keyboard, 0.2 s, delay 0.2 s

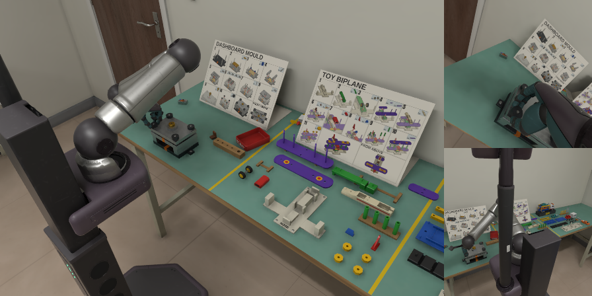R -354 838 1228, 2 100 3, 66 -4 75, 20, tips 13 29 124, 24 62 125, 6 66 125, -10 40 59, -21 40 53. Base. Camera 941, -5 63 78, 100 8 0

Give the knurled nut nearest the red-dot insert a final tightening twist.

> e1 x15 thumb 2 0 -1 index 0 1 0 middle 0 -1 -1
